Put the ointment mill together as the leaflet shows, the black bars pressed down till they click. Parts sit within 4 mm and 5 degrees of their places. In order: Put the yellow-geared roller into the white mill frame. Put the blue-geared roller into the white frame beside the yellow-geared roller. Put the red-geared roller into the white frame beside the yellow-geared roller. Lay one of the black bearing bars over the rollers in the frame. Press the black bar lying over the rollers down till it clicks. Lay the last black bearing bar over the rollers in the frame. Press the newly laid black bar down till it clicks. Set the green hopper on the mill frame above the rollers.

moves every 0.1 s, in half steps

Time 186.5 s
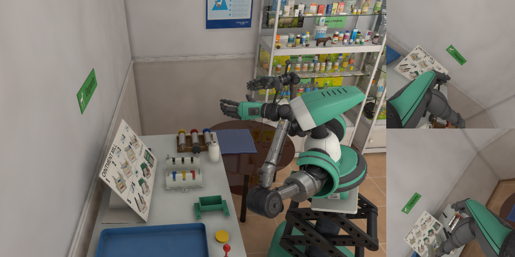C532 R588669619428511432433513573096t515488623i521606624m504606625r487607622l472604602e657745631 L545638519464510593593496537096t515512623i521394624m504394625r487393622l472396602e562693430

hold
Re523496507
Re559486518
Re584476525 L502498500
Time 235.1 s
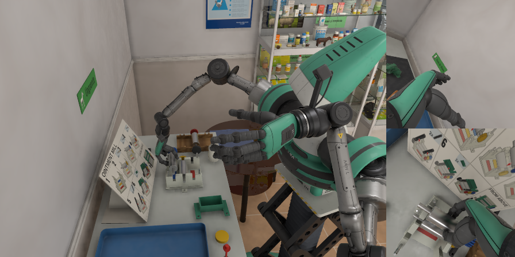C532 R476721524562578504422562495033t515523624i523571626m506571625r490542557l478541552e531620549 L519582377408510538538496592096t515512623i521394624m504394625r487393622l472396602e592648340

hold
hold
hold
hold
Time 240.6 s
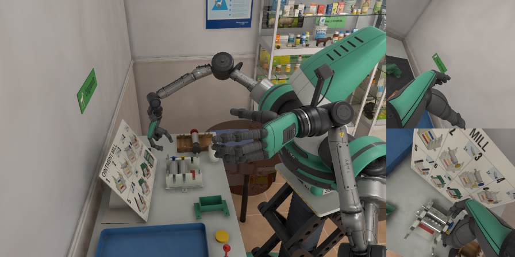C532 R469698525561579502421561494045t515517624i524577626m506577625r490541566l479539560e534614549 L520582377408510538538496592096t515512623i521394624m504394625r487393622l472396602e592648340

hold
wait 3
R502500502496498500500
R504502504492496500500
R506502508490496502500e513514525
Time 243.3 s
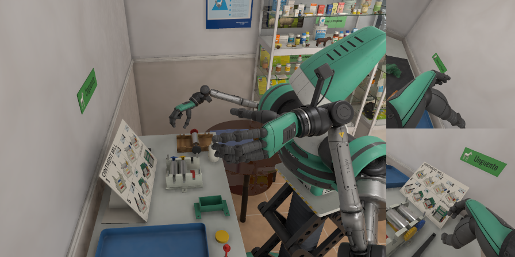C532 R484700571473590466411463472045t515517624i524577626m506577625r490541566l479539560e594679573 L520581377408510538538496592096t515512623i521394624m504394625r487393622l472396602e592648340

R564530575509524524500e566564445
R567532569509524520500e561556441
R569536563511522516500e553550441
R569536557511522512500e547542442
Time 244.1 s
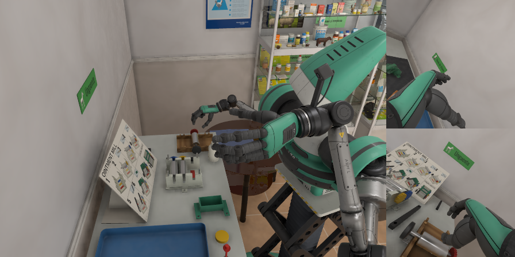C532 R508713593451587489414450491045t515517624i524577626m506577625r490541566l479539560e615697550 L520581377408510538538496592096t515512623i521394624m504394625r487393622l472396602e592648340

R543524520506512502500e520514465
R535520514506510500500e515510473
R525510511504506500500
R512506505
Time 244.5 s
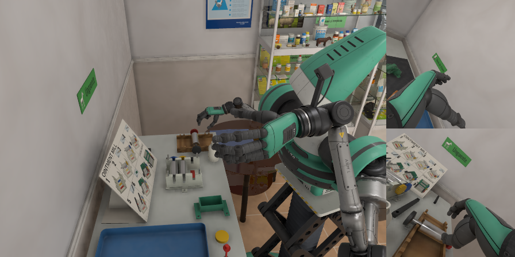C532 R516717597450586496414450495045t515517624i524577626m506577625r490541566l479539560e618699544 L520581377408510538538496592096t515512623i521394624m504394625r487393622l472396602e592648340

hold
hold
hold
R492516498t500496500i500504500m500504500
R482534499t500495500
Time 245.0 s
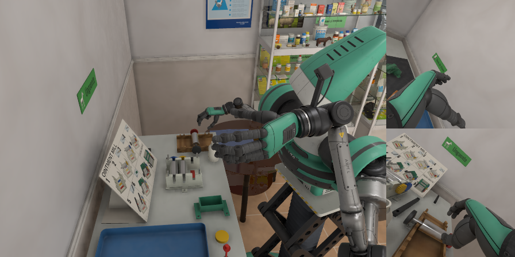C532 R516718597450587496414450495047t515516624i524578626m506578625r490541566l479539560e618700544 L520582377408510538538496592096t515512623i521394624m504394625r487393622l472396602e592648340

R470554497
R464564500
R462568498500500498500
R466562500
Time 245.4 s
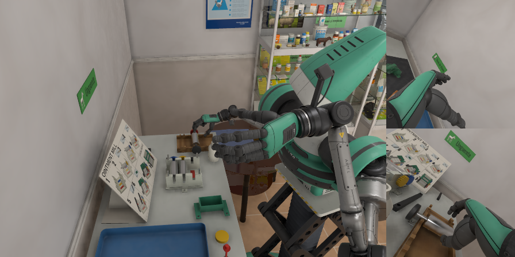C532 R510729596450587495414450495054t515512624i524581626m506581625r490541566l479539560e611703543 L520582377408510538538496592096t515512623i521394624m504394625r487393622l472396602e592648340

R472552497
R478542499
R482530499500500500500
R486520501
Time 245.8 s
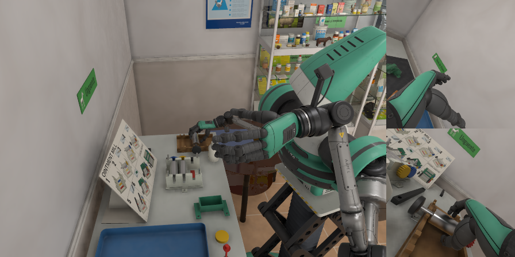C532 R505739596451587495413451495054t515512624i524581626m506581625r490541566l479539560e606704543 L520582377408510538538496592096t515512623i521394624m504394625r487393622l472396602e592648340

R494510500
hold
hold
hold
Rt500506500i500494499m500495500
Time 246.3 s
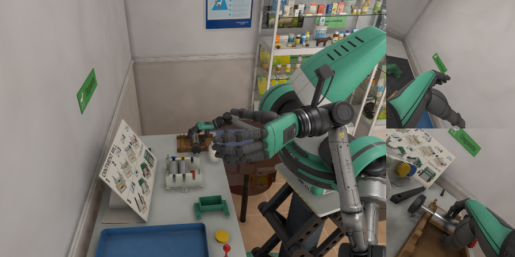C532 R504741596451587495413451495052t515513624i524581626m506581625r490541566l479539560e605705543 L520582377408510538538496592096t515512623i521394624m504394625r487393622l472396602e592648340

Rt500512500i500489499m500489500
Rt500512500i500488500m500488500
Rt500511500i500489500m500489500
Rt500504499i499499500m500499499r500500499l500500499
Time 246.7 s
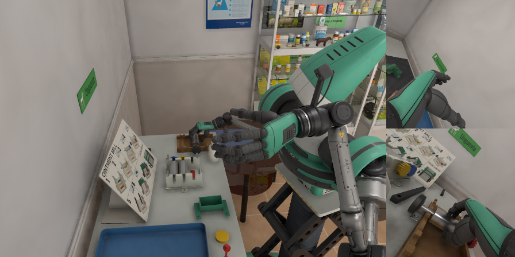C532 R503741596451587495413450495035t515521625i524571626m507571626r490541566l479539560e605705543 L520582377408510538538496593096t515512623i521394624m504394625r487393622l472396602e592648340

Rt501515496i499495498m499495497r500500497l500500498
Rt502526492i498490497m499490495l501500497
Ri499488497m499488496r500500497
Rt503527491i499485496m500485495r500500497l501501497
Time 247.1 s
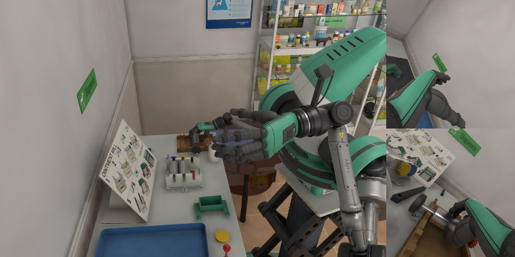C532 R504742596451587495413451495033t515524624i523572625m506572625r490540563l479539557e605705543 L520582377408510538538496592096t515512623i521394624m504394625r487393622l472396602e592648340

Rr500500497
Rr500500497l500500498
Rr500501497l500500498
hold
Rm499486496r500501497l500501498
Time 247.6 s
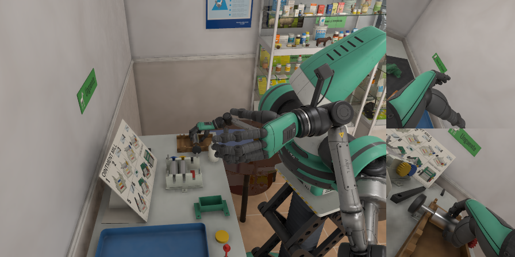C532 R504741596451587495413451495033t516523624i524571625m507571625r490541559l479540553e605705543 L520581377408510538538496592096t515512623i521394624m504394625r487393622l472396602e592648340

hold
R500496500
Rr500501499l500501499
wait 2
R500476498
R500454498
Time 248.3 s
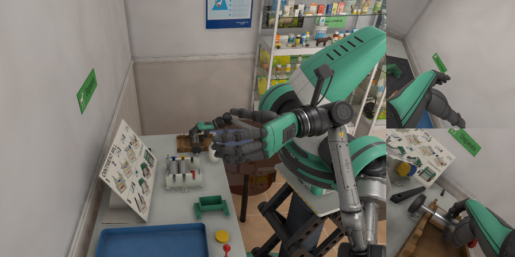C532 R503741596451587495413451495033t515523624i524571625m506571625r490542556l478541551e605705543 L520582377408510538538496592096t515512623i521394624m504394625r487393622l472396602e592648340

R500428498
R504414490500500502500
R500412466500500504500
R501424436498500506500
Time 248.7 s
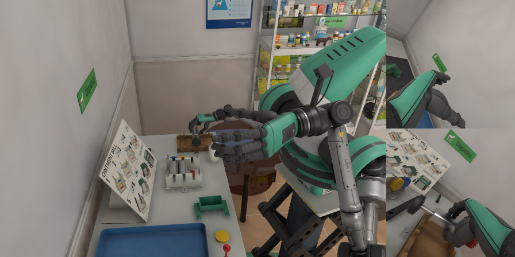C532 R503725594450586496414450495033t515523624i524571625m506571625r490542556l478541551e610702545 L520581377408510538538496593096t515512623i521394624m504394625r487393622l472396602e592648340

R498438414498500510500
R498446404498500510500
R495454398499500512500
R495462396499498512500
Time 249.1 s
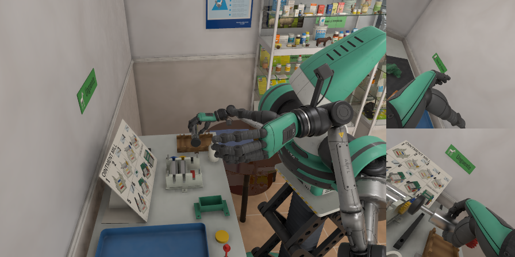C532 R502714575444583495417444495033t515523624i524571625m506571625r490542556l478541551e617704535 L520582377408510538538496593096t515512623i521394624m504394625r487393622l472396602e592648340

R495472396499498512500e536500452
R495480400498500510500e549482478
R498488414498500508500e550476494
R499494428498498508500e540476498
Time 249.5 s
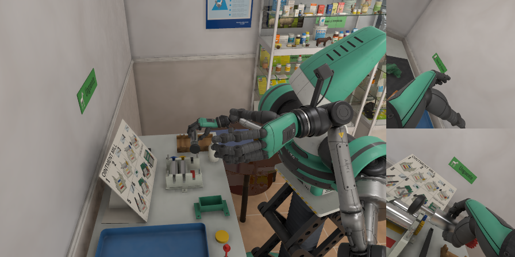C532 R501710555439579495421438496033t515523624i524571625m506571625r490542556l478541551e625702529 L520582377408510538538496593096t515512623i521394624m504394625r487393622l472396602e592648340

R497500426498498508500e536474502
R496506412498500510500e536472504
R497516402498500510500e534476500
R497524402498500510500e524484495
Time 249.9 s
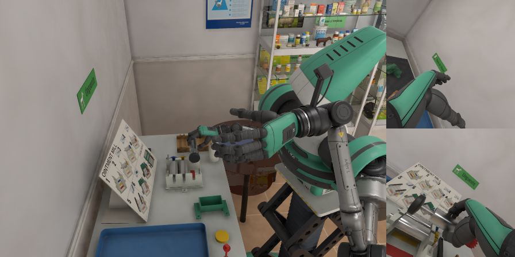C532 R501711541434575495425434496033t515522624i524570625m506571625r490542556l478541551e632697529 L520582377408510538538496593096t515512623i521394624m504394625r487393622l472396602e592648340

R496528418498498510500e514490493
R497532440e506494500
R500534466500500504500e503494514
R501532484
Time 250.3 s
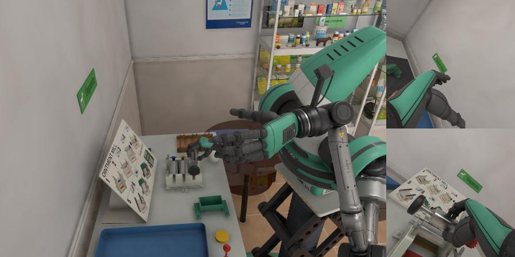C532 R500718525430571494429430496033t515522624i524570625m506570625r490542556l478541551e634696528 L520581377408510538538496592096t515512623i521394624m504394625r487393622l472396602e592648340

R502520496
hold
hold
hold
hold
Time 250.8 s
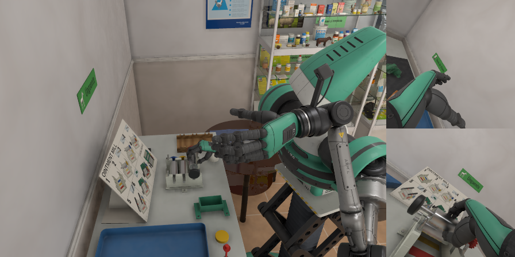C532 R500721524430571494429430496033t515522624i524570625m506570625r490542556l478541551e634696530 L520582377408510538538496592096t515512623i521394624m504394625r487393622l472396602e592648340

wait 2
R498506500498500500500
R498516502
R498524502498498500500
R500526502
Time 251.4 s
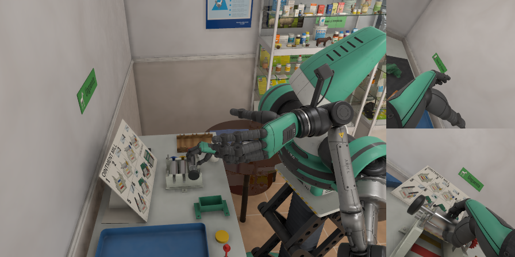C532 R500724525430571494429430496033t515522624i524570625m506570625r490542556l478541551e633695533 L520582377408510538538496592096t515512623i521394624m504394625r487393622l472396602e592648340

R502530500
R502534498
R502534498
R500532500
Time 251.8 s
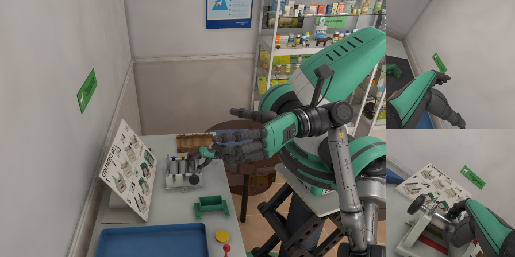C532 R500731524430571493429429496033t515522624i524570625m506570625r490542556l478541551e631694538 L520582377408510538538496592096t515512623i521394624m504394625r487393622l472396602e592648340

R500524500
R500516500
R500508500
hold
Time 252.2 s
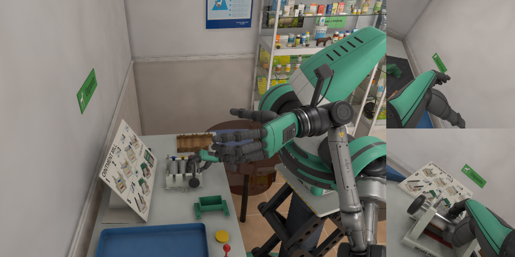C532 R500736525430571493429429496033t515522624i524570625m506570625r490542556l478541551e630694540 L520582377408510538538496592096t515512623i521394624m504394625r487393622l472396602e592648340

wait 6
R500500498t501515497i499494499m500494498
R500500500498500500500t500501500i500499500m500499500
Rt500499500i500501500m500501500
R500502500t500499500i500502500m500502500
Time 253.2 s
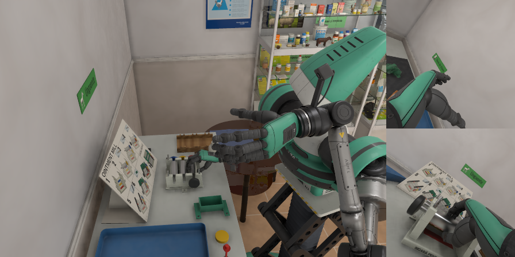C532 R500736525430571492429429497036t515520625i524571625m507571625r490542556l478541551e630694541 L520581377408510538538496592096t515512623i521394624m504394625r487393622l472396602e592648340

Rt500499500i500502500m500502500
Rt500498500i500503500m500503500
Rt500496500i500504500m500504500r500500503l500499501
Rt500497500i500504500r500499504l501498505
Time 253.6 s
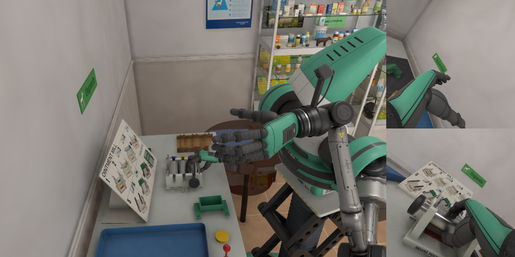C532 R500736525430571492429429497042t515518624i524574625m507574625r490542557l478541551e630694541 L520582377408510538538496592096t515512623i521394624m504394625r487393622l472396602e592648340

R508492500t500499500m500503500r500497504l500499504
R522478501i500502500m500503500r500499505
R532462503502498500500i499500500m500501500r500500504l500500502
R536448502506496500500r500501503
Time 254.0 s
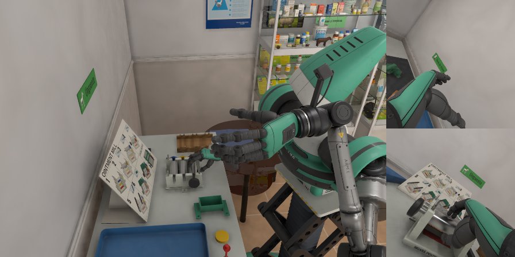C532 R503732525430571493429430496046t515516624i524577625m507577625r490540563l478540556e633691541 L520582377408510538538496592096t515512623i521394624m504394625r487393622l472396602e592648340

R520442501510492500500r500500502
R490444500516484497500r500500502l500500502
R460446498522478497500
R446444498526474497500
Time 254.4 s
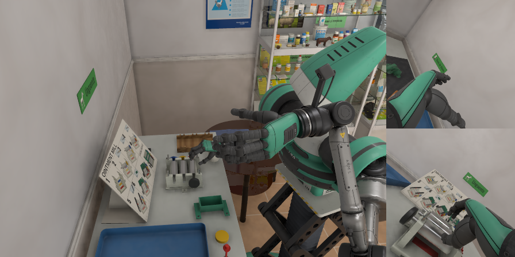C532 R504722525431572493429431484046t515516624i523577625m507577625r490541565l478540558e634688545 L520581377408510538538496592096t515512623i521394624m504394625r487393622l472396602e592648340

R446444498526472497500l501500501
R450446496526474497500l501499501e435492567
R452448496526474497500e431486565
R450444498526474497500e419472574
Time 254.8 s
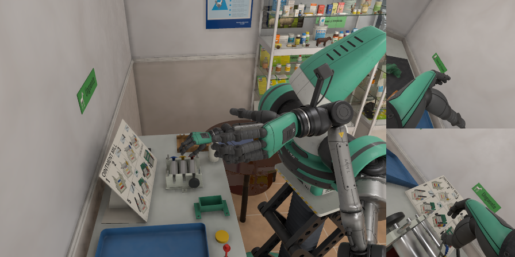C532 R492710524434575494434439457045t515516624i523577625m507577625r490541566l479539559e620687558 L520581377408510538538496592096t515512623i521394624m504394625r487393622l472396602e592648340

R452448496524474495500
R458456496520480497500
R472470499514486499500
R488484501
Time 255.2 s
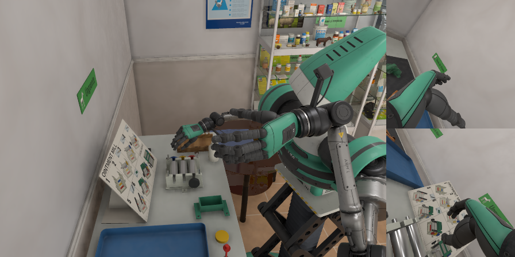C532 R484702524437577495440447440045t515516624i523577625m507577625r490541566l479539560e606679571 L520582377408510538538496592096t515512623i521394624m504394625r487393622l472396602e592648340

R498494500502498500500
hold
hold
B500498500
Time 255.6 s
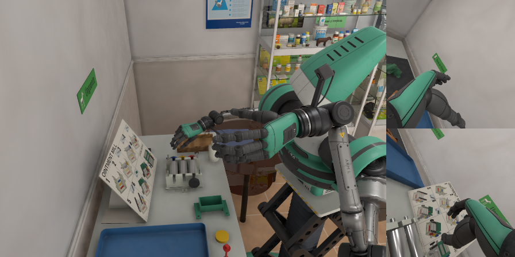C532 R483701524437578496441449438045t515516624i523577625m507577625r490541566l479539560e605678571 L520581377408510538538496592096t515512623i521394624m504394625r487393622l472396602e592648340

B499493499
R500500500 B498485498
B497475497
B497467496
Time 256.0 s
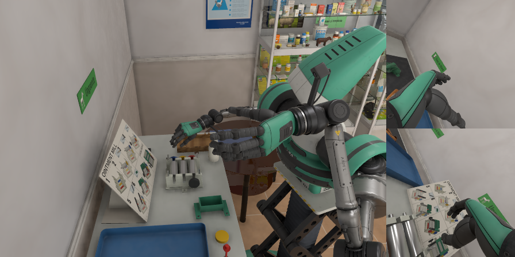C532 R483700529437577496441449438045t515516624i523577625m507577625r490541566l479539560e605678577 L519582381408510539538496592096t515512623i521394624m504394625r487393622l472396602e590648346

B496460495
B495454495
B495449494
B495447494
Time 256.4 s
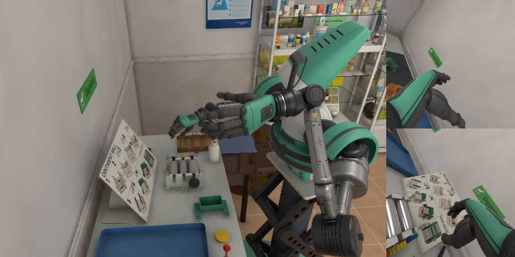C532 R480701546437578497440449439045t515516624i523577625m507577625r490541566l479539560e602678594 L514582398409510540539496592096t515512623i521394624m504394625r487393622l472396602e584648364

B495446493
B494446494
B494448494
B495452495
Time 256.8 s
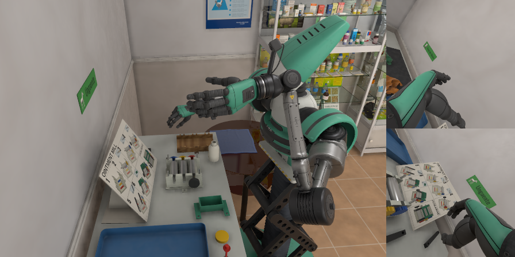C532 R476701573437578498439448440045t515516624i523577625m507577625r490541566l479539560e600678616 L507582425410510541541496591096t515512623i521394624m504394625r487393622l472396602e578648386

B496457495
B496463495
B497471496
B498479498
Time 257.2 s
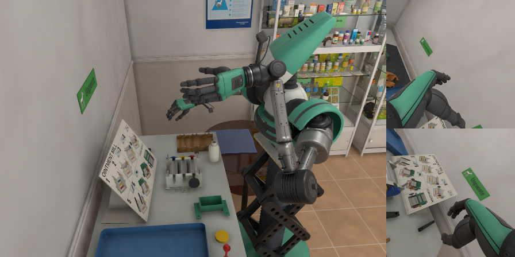C532 R474701591437578499438448441045t515516624i523577625m507577625r490541566l479539560e598678631 L503581442410510543542496590096t515512623i521394624m504394625r487393622l472396602e573648401

B499488499
hold
hold
hold
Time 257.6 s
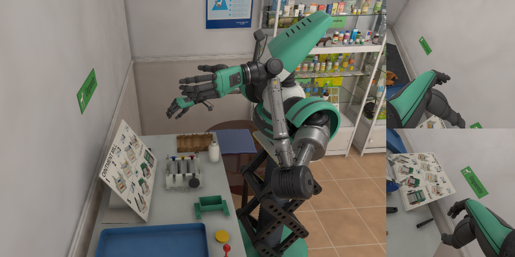C532 R474701593437578499438448441045t515516624i523577625m507577625r490541566l479539560e598678634 L503581445410510543543496590096t515512623i521394624m504394625r487393622l472396602e572648404

hold
hold
hold
hold
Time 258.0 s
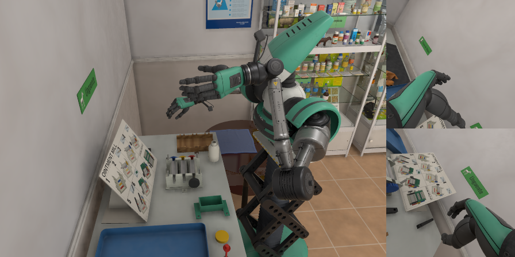C532 R474701593437578499438448441045t515516624i523577625m507577625r490541566l479539560e598678634 L503581445410510543543496590096t515512623i521394624m504394625r487393622l472396602e572648404

hold
hold
Ri500501501m500499500
Rt500494501i499508502m499490495
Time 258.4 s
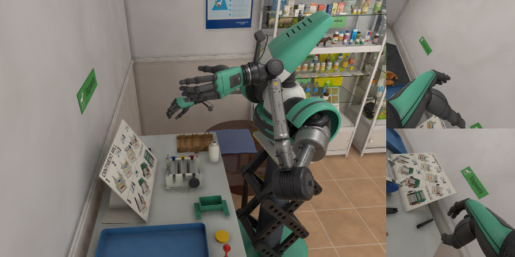C532 R474701593437577499438448441046t515516624i523577625m507577625r490541566l479539560e598678634 L503582444410510543543496590096t515512623i521394624m504394625r487393622l472396602e572648404

Rt500484501i496518501m498478482
Rt500477499i494523498m499471464
Rt500478498i493519497m501478461
Rm501491471
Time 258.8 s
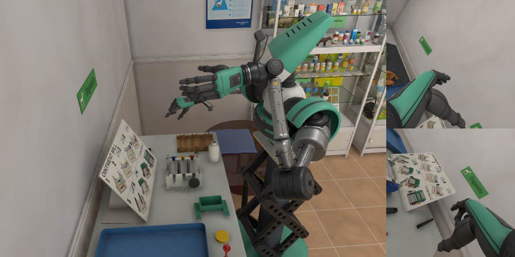C532 R474701593437577499438448441065t515494624i517602625m505545589r490541566l479539560e598678634 L503582445410510543543496590096t515512623i521394624m504394625r487393622l472396602e572648404

Rm501499488
Rm500500495
hold
R492504499500498496500t500509501i500496501
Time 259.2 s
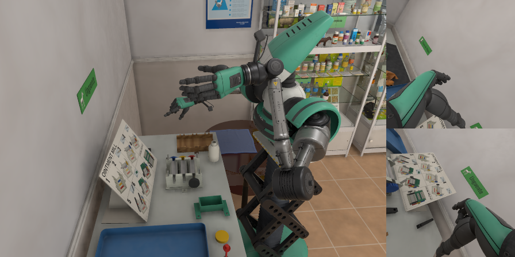C532 R474701593437578499438449441071t515488623i515605624m506544575r490541566l479539560e598678634 L503582445410510543543496590096t515512623i521394624m504394625r487393622l472396602e572648404

R475512494497494486500t500515501i500490501m500500499
R453520489496488478500t500515501i500488501
R436528484499482474500t500512500i500490500
R428532485508476477500t500513500i500489500
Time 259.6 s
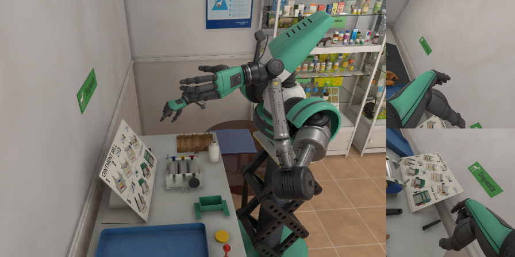C532 R464706590450586493437458435045t515507624i515590626m506544574r490541566l479539560e583672640 L503581445410510543543496590096t515512623i521394624m504394625r487393622l472396602e572648404

R432530485515474484500t500513500i500489500
R440528482520474494500t500512500i500489500
R448528479522474502500t500509500i500489500
R454524486521476506500t500499500i500498500
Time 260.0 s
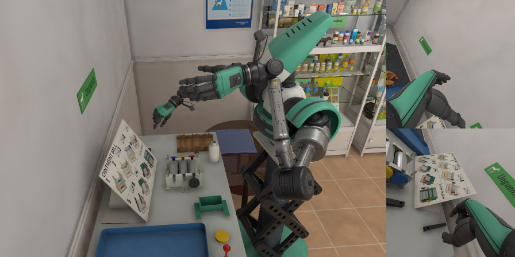C532 R453712587454589495447469421026t515520625i515577626m506544574r490541566l479539560e561658643 L502582445410510543542496590096t515512623i521394624m504394625r487393622l472396602e572648404

R463518496519480504500t501508498i501489498m500500498r500500499l500501499e445474489
R472514497515484505500t500501500i500495500m501500500r500499500l500501500e471518487
R475514492512486503500t500505499i500493499m501500500
R471518491514484503500t501515497i502485497m500500498r500500498l500500498
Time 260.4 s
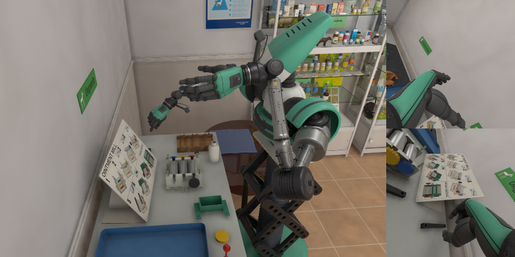C532 R446716586452588500459478412017t515524624i515568625m507544574r490540566l479540559e553659640 L503582445410510543543496590096t515512623i521394624m504394625r487393622l472396602e572648404

R461518488519480504500t500501500i500498500m499500501r499500500l500499500
R454524484521476506500t500495501i499506501
R450526483523474506500r500500501
R448528483525472506500
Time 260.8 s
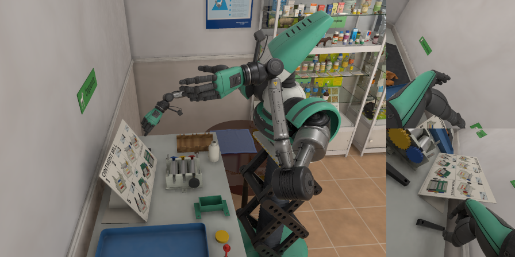C532 R438720584449586504473488404018t515524624i515570625m506544574r490540566l478539559e545672632 L503582445410510543543496590096t515512623i521394624m504394625r487393622l472396602e572648404

R448526485525472506500
R448526487525474506500
R452528487522476504500
R459528488519480504500
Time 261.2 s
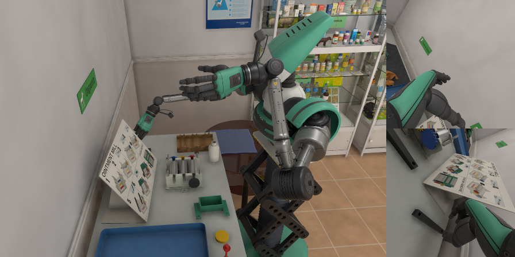C532 R427726581445583508492504400020t515523624i515571625m506544575r490540566l479539559e533677619 L503582445410510543542496590096t515512623i521394624m504394625r487393622l472396602e572648404

R471530493512486503500
R486526499
R496514500
hold
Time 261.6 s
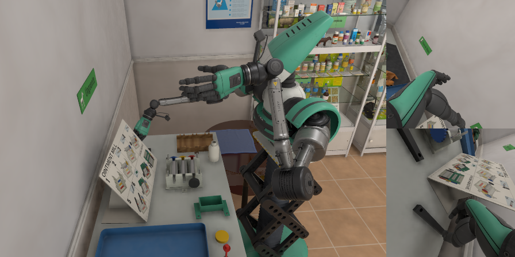C532 R423731580444582509499509400020t515523624i515571625m506544575r490540566l479539559e529678614 L502582444410510543543496590096t515512623i521394624m504394625r487393622l472396602e572648404

hold
R500500502
hold
hold
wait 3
